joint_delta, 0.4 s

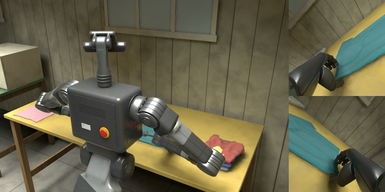R joints 24 45 -74 127 -24 -77 83, 371 -135 32, 37 0 -93, 93 1 37, 45, tips 15 16 124, 21 76 125, 4 76 125, -13 76 121, -27 78 110. L joints 22 65 -71 129 -23 -62 93, 369 241 32, 37 0 -93, -93 0 -37, 45, tips 15 -16 124, 21 -77 125, 4 -76 125, -12 -77 122, -28 -77 109. Torso joints 337. Base. Camera -831 -707 905, 78 49 -39, 52 -85 -2

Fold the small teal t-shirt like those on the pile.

R507502506518528483484499t500501500i500500500m500501500r500501500l500501500 L524512487519533490491499t500498500i500500500m500499500r501500500l501499500 B500500500
